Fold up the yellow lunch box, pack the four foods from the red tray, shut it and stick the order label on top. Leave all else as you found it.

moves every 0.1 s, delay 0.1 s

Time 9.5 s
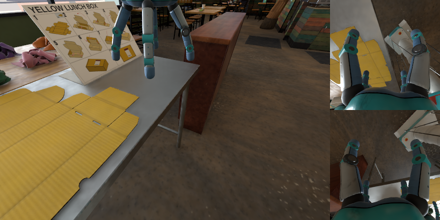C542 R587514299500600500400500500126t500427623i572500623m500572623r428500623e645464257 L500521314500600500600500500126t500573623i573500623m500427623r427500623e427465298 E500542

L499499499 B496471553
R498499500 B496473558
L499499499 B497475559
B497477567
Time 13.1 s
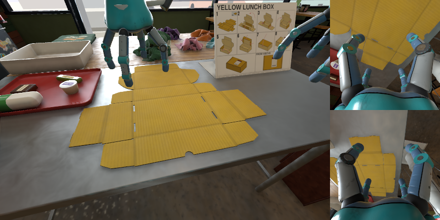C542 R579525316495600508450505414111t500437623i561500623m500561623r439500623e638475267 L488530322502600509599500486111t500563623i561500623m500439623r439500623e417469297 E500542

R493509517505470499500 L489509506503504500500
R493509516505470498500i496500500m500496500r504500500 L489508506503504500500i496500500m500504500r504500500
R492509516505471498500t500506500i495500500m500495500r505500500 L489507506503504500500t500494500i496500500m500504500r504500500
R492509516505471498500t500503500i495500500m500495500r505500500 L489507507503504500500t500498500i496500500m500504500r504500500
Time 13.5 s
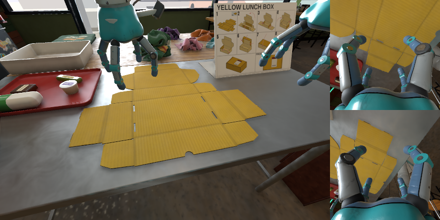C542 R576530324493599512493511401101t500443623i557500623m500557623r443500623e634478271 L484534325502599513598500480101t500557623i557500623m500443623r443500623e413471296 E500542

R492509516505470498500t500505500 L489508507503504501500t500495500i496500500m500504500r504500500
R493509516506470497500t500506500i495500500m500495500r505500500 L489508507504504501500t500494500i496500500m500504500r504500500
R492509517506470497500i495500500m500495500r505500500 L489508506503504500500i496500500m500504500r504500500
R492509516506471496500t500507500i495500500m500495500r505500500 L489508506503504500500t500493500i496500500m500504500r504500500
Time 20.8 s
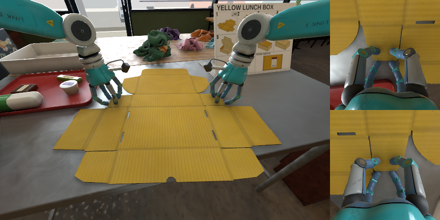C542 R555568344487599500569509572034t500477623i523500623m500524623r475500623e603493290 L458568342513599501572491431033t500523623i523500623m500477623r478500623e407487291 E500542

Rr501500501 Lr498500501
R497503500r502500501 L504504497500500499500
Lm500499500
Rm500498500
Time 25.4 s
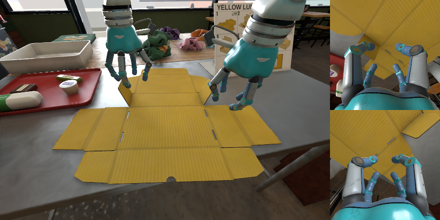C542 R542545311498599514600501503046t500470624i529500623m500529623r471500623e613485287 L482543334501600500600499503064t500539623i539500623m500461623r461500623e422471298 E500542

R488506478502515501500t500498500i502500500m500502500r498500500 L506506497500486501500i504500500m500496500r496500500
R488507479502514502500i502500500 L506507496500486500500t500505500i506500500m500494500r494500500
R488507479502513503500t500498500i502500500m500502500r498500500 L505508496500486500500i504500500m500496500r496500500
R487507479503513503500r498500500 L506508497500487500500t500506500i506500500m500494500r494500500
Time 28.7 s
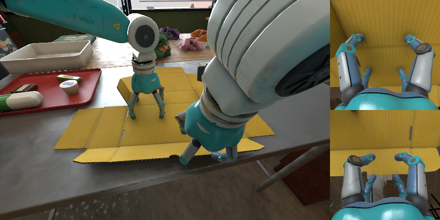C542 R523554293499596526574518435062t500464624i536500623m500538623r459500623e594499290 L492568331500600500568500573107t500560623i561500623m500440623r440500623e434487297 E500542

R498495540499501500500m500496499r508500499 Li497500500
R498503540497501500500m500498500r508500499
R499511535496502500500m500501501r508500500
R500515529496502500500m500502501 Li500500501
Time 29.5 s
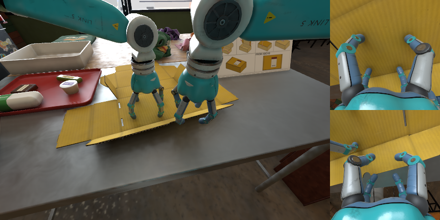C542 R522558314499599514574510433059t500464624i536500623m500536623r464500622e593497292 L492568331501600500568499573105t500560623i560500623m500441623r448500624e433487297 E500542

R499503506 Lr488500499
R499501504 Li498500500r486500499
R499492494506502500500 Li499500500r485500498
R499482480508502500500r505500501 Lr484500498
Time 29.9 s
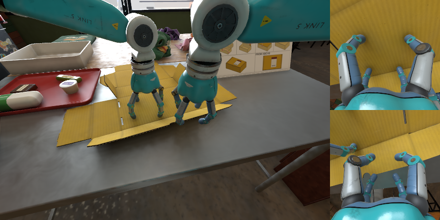C542 R522557313499599515574511433059t500464624i536500623m500536623r464500624e593497291 L492568331501600500568499573105t500560623i559500623m500441623r446500624e433487297 E500542

R500481467507501500500 Lr484500497
R502488462504501499500r498500500 Li500500501
R501496463r496500499 L500502497
R500500467500500500500 L500497497i501500501r496500499
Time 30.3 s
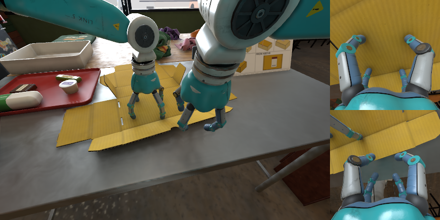C542 R522551300499597524573517434059t500464624i536500623m500536623r467500624e594498291 L492568331500600500568500573105t500560623i559500623m500441623r435500623e434487297 E500542

R501493477499500500500 L500481497r497500499
R501483488498500500500 L500462498r501500500
R500478493498500500500 L500453500i500500499r507500501
R500480495498500500500 L500457499r507500501
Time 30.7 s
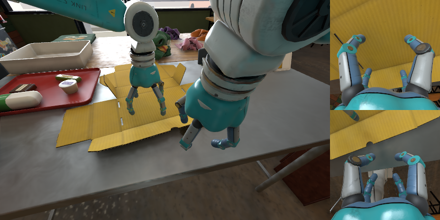C542 R522547291499597522573516433059t500464624i536500623m500536623r464500623e594497291 L492558330500600500568500573105t500560623i560500624m500441623r433500622e430479298 E500542

R500488497 L500472499r506500501
R500495498
R500498499
hold
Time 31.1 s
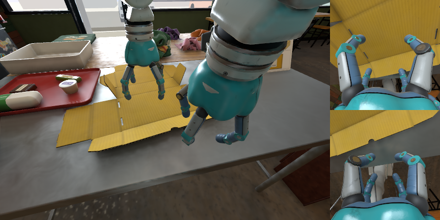C542 R522543290499598521573515433059t500464624i536500623m500536623r464500623e594496291 L492549330500600500568500573105t500560623i560500623m500441623r440500623e429475298 E500542

Lr501500500
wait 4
R499506490501500500500 L491511511500493500500
R499512480503501500500 L481522523500486500500
R499514477504501500500e492512496 L476527528500484500500
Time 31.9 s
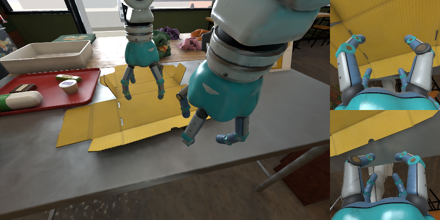C542 R522545288499598522573516433059t500464624i536500623m500536623r464500623e593498291 L489552334500600500563500578105t500560623i560500623m500441623r440500623e429478298 E500542

R499514477503501500500e491505499 L477526527500484500500
R500512480503501500500e490500502 L480524523500486500500
R499509484e492501501 L484521518501489500500
R500505490501500500500 L491518510501493500500
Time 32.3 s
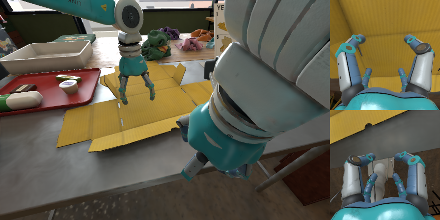C542 R522551279499596527572519433059t500464624i536500623m500536623r464500623e589500291 L480564345500600499544501590105t500560623i560500623m500441623r440500623e432486296 E500542

L497513503
L500506499
hold
hold
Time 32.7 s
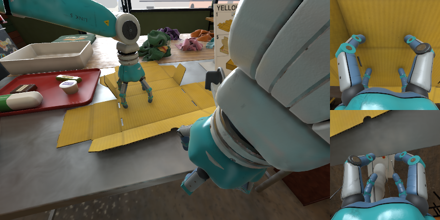C542 R522553277499596527572520433059t500464624i536500623m500536623r464500623e589500291 L479568347500600500541500591105t500559623i560500623m500441623r440500623e433488296 E500542

hold
Li500500501
R500500500
hold
Lm500499501r501500501
hold
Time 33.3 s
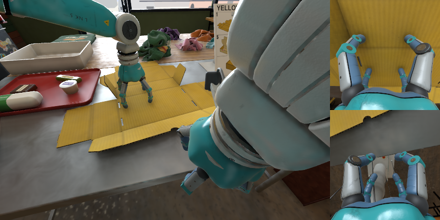C542 R522553278499596527572520433059t500464624i536500623m500536623r464500623e589500291 L479568347500600500541500591105t500559623i560500623m500441623r440500623e433488296 E500542

hold
L504502490500503500500
L508502481500506500500m500500499
L511502476500507500500i499500500
L511502476500507501500
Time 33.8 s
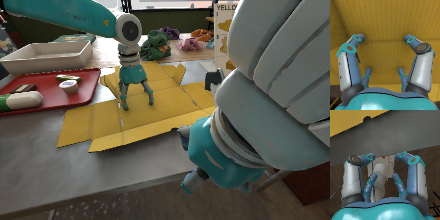C542 R522553278499596527572519433059t500464624i536500623m500536623r464500623e589500290 L481568341501600500546500589105t500559623i561500623m500441623r442500624e431487296 E500542

L512502479500509501500i498500500r499500500
L513502481500510501500r498500500
L514502482500511501500r497500500
L515502483500512501500r496500500
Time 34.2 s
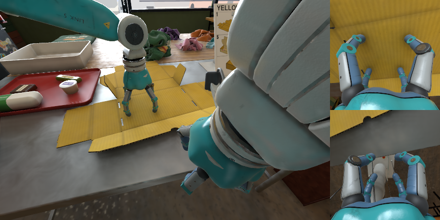C542 R522553278499596527572519433059t500464624i536500623m500536623r464500623e589500290 L487568334501600500558500582105t500560623i560500623m500441623r443500623e431487296 E500542

L515502484500513501500r495500500
L513502486500512501500i499500500
L508502490500508501500r494500500
Lr494500499
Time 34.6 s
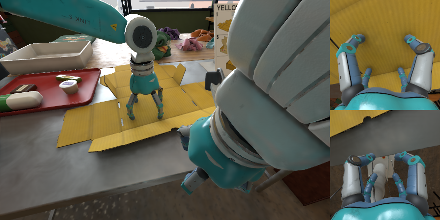C542 R522553278499596527572520433059t500464624i536500623m500536623r464500623e589500290 L492568330500600500569500572105t500560623i560500623m500441623r442500624e433487296 E500542

hold
L501502497i498500500
R501499502500499500500 L501501497
R509500516500490500500 L501497498
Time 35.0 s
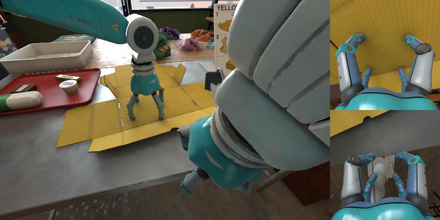C542 R522553278499596527572519434059t500464624i536500623m500536623r464500623e589500291 L492568330500600500570500572105t500560623i560500623m500441623r440500623e433487296 E500542

R518501530500480500500 L500492500500500500500
R520502535500478500500 L497489505500498500500r498500500
R516503534500480500500 L493490510500496500500i501500500r502500500
R506504529500487500500 L484494519501490500500r503500500
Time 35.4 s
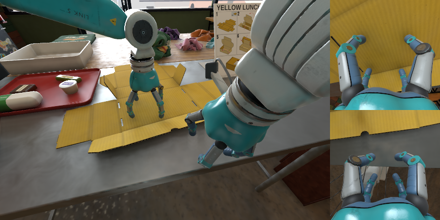C542 R529554292492596526589519458059t500464624i536500623m500536623r464500623e604490290 L490565332500600499568500574105t500560623i559500623m500441623r437500623e432485297 E500542

R497504523 L477498527501483501500
R493505521 L475501531500481500500
R492506520 L477502529500482500500
R493508517 L484505519500488500500
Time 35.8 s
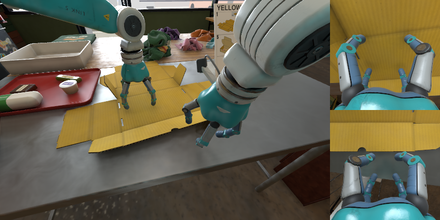C542 R527557302491596525590519461059t500464624i536500623m500536623r464500623e603489291 L481566344500600500546500589105t500560623i559500623m500441623r440500623e432486296 E500542

R494509515 L491508509500494500500
R495511514 L497509503500497500500
R495510513 L500508501
R494506515 L500507499
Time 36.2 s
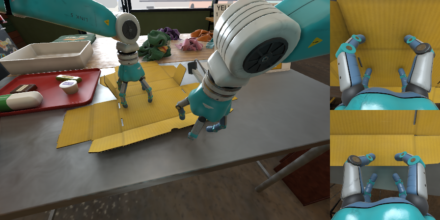C542 R525562309491596525590519461059t500464624i536500623m500536623r464500623e599492292 L478568348500600500540499591104t500558623i560500623m500441623r440500623e434488296 E500542

R493501518
R492491521 Lt500502500m500500501r501500501
R492482521 Li499500501
R491478523e492483508 Lt500503500
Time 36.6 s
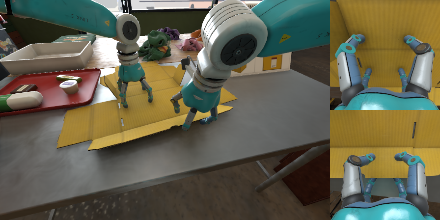C542 R521559317491596525590519461060t500464624i536500623m500537623r463500623e596489294 L478568348501600500540499591104t500558623i560500623m500440623r440500623e434488296 E500542

R491479525
R489482528r502500500 L499507498
R489486529 Lr502500501
R493492519501499501500m500497499r504500500 Li498500501
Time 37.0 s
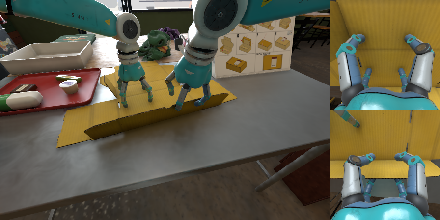C542 R517552329491596525590519461062t500463624i536500623m500539624r461500624e590484296 L478568348500600500540500592106t500560623i560500623m500440623r440500623e434488296 E500542

R497496508m500496499
hold
Rm500495499r505500499
R498498504 Lt500499500
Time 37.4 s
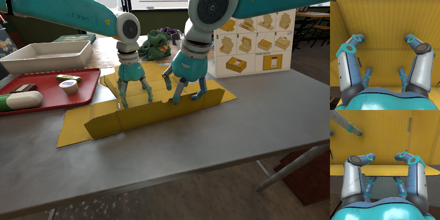C542 R517551329490596525590520462062t500464624i536500623m500538623r462500624e590484297 L478568348500600500540500592107t500561623i560500623m500441623r440500623e434488296 E500542

R494501517498500499500m500495499
R490504529496500498500m500495499r505500499 Lr503500501
R489508531495500498500m500495499r505500499 Li497500500
R491512526496500498500m500494499
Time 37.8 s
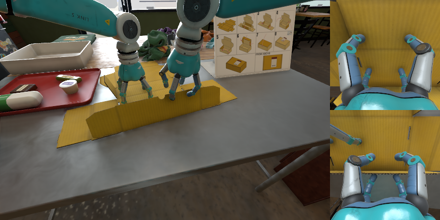C542 R514554338492598520591515461061t500464624i536500623m500537623r463500623e581485298 L479568348500600500540500592106t500560623i560500623m500440623r440500623e434488296 E500542

R494514519496500498500r505500499
R495512513496500498500
R497509508 Li497500501
hold
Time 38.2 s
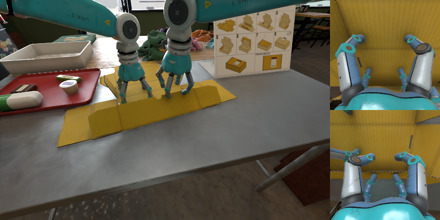C542 R512558343495599513591510461060t500464624i536500623m500537622r463500622e573487298 L478568348501600500540500592106t500560623i560500623m500440623r440500623e434489297 E500542

R499505504 L499507498500501501500
R500503502502500501500m500495500
R503494493505500502500r505500500
R508485481507500503500 Li497500501
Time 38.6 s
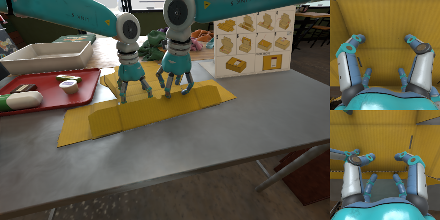C542 R512556342494599516591512461059t500464624i536500623m500536622r464500623e576486298 L478568348501600500540500592106t500560623i560500623m500440623r440500623e434488296 E500542

R512484471506500503500m500495501
R514489465504501502500
R514497465m500499501r499500501 L499505498
R513501468500500500500r497500501 L499501498
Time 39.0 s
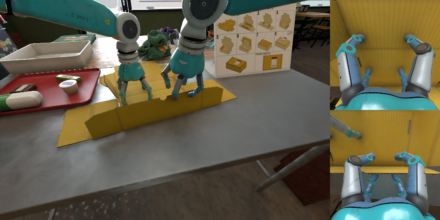C542 R518551328491597523591517461055t500464624i536500623m500532623r468500623e590483297 L478568348500600500540500592106t500560623i560500623m500440623r440500623e434488296 E500542

R509494477m500503500r496500501 L499485498
R504485487498500499500m500504500r497500500 L499466498i497500501
R502478492497500499500 L500452500i501500500r500500499
R502478494 L500454499
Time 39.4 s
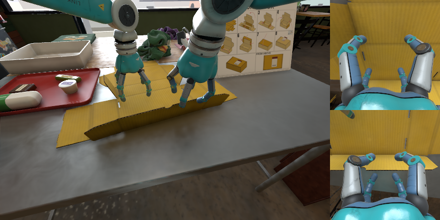C542 R520547321492598521591516461059t500464624i536500623m500535624r464500623e594480296 L478556347500600500541500591106t500560623i557500624m500440623r442500624e430481298 E500542

R502486497499500499500 L501471499i502500499r498500499
hold
L500498499
hold
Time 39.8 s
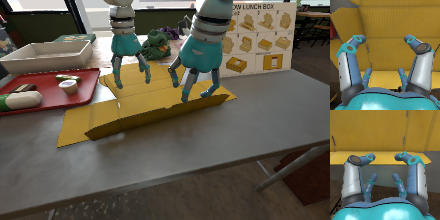C542 R521543321493598520591515461059t500464624i536500623m500536624r464500623e594478296 L478549347500600500541500591106t500560623i559500623m500440623r441500623e428476298 E500542

R501499499t500501500i499500500r501500500 L500498498t500497500i498500500m500503500r502500500
R507499499501500501500 L499495491t500495501i494500501m500505501r507500501
R513500500503500501500t500502500m500498500 L499493484t500496500i497500500m500502500r504500500
R517500501503500501500i499500500m500499500r501500500 L499491480t500499500m500501500
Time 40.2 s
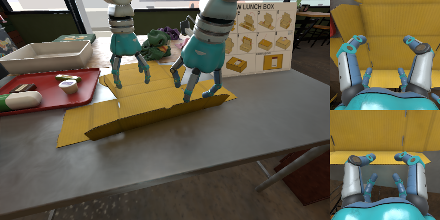C542 R524544321492597522591516461058t500464624i536500623m500536624r464500623e598478295 L478548344500600500541500591099t500556624i556500624m500444624r445500623e425475298 E500542

R517500501503500502500t500502500i499500500m500498500r501500500 L499491479t500497500i493500500m500506500r507500500
R517499500504500502500i498500500r502500500 L498491480t500498500i496500500m500503500r503500500
R517499501504500501500i499500500r501500500 L499491481500499500500t500497500i495500500m500504500r505500500
R516500501503500501500i498500500m500499500r502500500 L499491481t500497500i497500500m500503500
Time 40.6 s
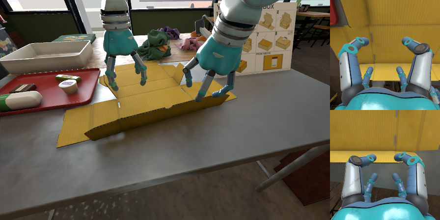C542 R531544322490596527590520463055t500466624i534500623m500534624r466500623e606478292 L477544335500600500540500592093t500554624i551500623m500447624r449500623e418472297 E500542

R516500500503500501500t500502500i499500500r501500500 L499492480i495500500r505500500
R516500501503500501500t500501500i498500500m500498500r502500500 L498492480500500500500t500497500m500504500
R515500501503500501500t500502500i499500500r501500500 L498493480501500500500t500497500i495500500r505500500e491491498
R514500501502500501500i498500500m500498500r502500500 L497495480502499501500t500496500i496500500m500504500r504500500
